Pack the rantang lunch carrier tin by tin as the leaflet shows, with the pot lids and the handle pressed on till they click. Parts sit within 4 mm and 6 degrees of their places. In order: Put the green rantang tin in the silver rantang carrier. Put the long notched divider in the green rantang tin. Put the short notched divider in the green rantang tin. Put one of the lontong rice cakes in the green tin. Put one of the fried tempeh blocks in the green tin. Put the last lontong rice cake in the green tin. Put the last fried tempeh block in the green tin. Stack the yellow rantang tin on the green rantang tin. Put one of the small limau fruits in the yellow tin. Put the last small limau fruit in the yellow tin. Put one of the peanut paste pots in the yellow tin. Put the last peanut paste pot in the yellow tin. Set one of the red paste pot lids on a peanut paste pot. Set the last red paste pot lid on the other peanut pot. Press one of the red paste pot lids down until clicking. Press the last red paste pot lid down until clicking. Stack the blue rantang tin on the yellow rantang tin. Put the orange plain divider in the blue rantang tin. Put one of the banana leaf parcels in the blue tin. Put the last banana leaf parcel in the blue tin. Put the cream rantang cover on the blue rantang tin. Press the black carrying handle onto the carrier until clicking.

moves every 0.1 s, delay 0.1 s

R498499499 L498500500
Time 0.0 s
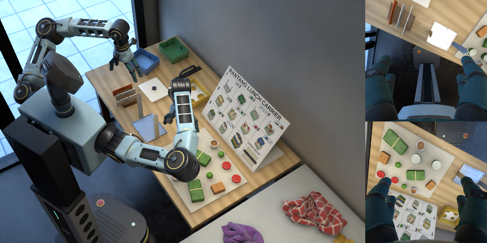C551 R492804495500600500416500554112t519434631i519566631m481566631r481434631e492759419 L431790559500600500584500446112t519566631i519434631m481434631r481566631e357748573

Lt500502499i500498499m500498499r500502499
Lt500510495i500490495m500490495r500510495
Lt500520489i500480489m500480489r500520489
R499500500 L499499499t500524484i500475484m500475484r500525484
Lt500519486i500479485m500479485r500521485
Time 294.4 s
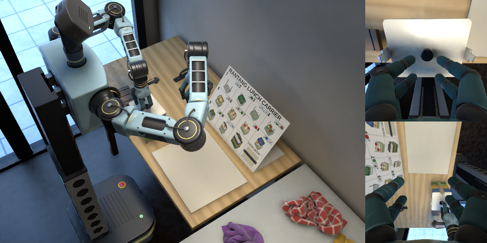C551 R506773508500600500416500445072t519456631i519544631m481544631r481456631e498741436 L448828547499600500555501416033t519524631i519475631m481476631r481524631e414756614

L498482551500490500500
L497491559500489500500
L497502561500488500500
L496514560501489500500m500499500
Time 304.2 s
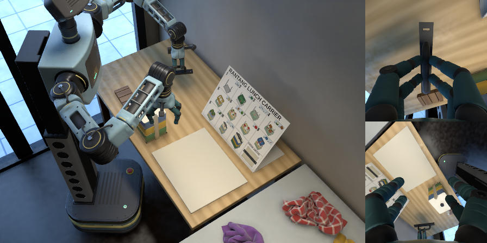C551 R476773480500600500400500502072t519456631i519544631m481544631r481456631e428741425 L485832610501600500505500400007t519511631i519488631m481488631r481511631e431752658

L471472443499526501500e519492487
L471472443499526501500e523490484
L471472443499526501500
L471473443500526501500
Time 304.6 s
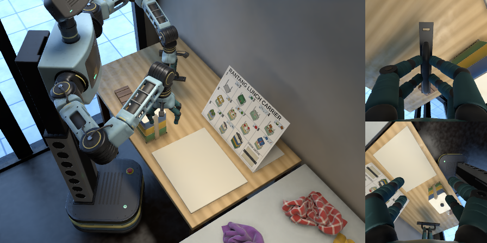C551 R476773480500600500400500502072t519456631i519544631m481544631r481456631e428741425 L476822591501600500474500403007t519511631i519488631m481488631r481511631e438749653

L471474443500526501500
L470475443500526501500
L470476442499526501500
L469479442499527501500
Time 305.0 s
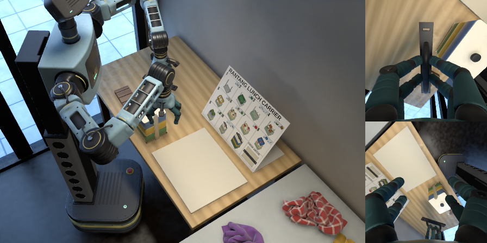C551 R476773480500600500400500502072t519456631i519544631m481544631r481456631e428741425 L467813572501600501447501415007t519511631i519488631m481488631r481511631e448746643

L469484441499527501500e531491449
L471494444499526500500
L474505449499523500500
L481518464499517501500
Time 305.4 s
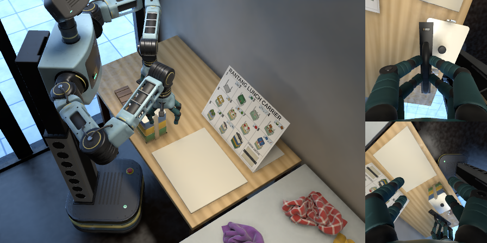C551 R476773480500600500400500502072t519456631i519544631m481544631r481456631e428741425 L457809552501600501423501436007t519511631i519488631m481488631r481511631e458744625

L489525481
L494521494
hold
hold
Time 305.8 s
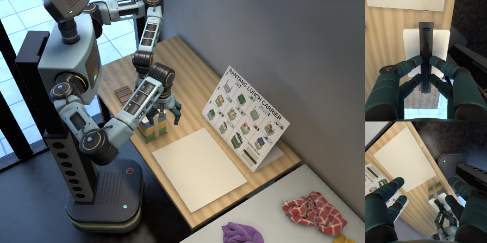C551 R476773480500600500400500502072t519456631i519544631m481544631r481456631e428741425 L454816545500600500417500445007t519511631i519488631m481488631r481511631e460748620

L499500501
hold
hold
hold
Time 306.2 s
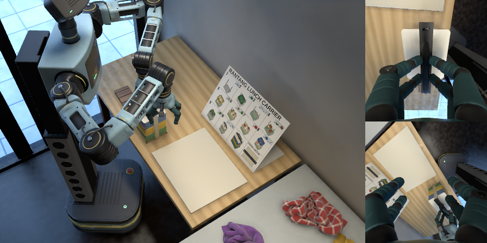C551 R476773480500600500400500502072t519456631i519544631m481544631r481456631e428741425 L453817545500600500417500445007t519511631i519488631m481488631r481511631e460748620

hold
L500500502
hold
hold
hold
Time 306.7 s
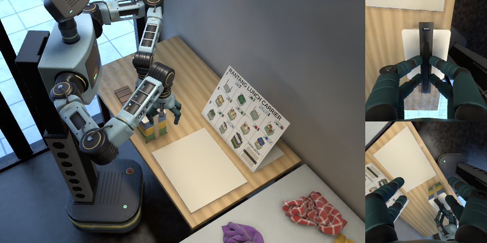C551 R476773480500600500400500502072t519456631i519544631m481544631r481456631e428741425 L454817545500600500417500445007t519511631i519488631m481488631r481511631e460748620

Lt500485493i500524487m500524487r500477487
L498501500t500479488i500533478m500533479r500468479
L498503500t500478487i500534477m500534477r500467478
L498506500500501500500i500534477
L499506500t500479488
L499506501
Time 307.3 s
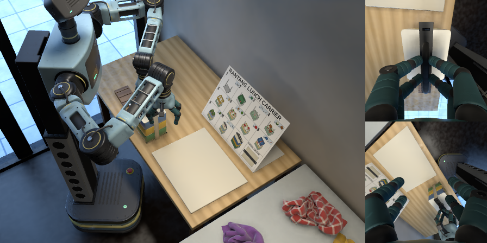C551 R476773480500600500400500502072t519456631i519544631m481544631r481456631e428741425 L454818545500600500416500445006t519510630i519488630m481488630r481511630e460749620

L499506501
L498507501
L498506501
L498504501
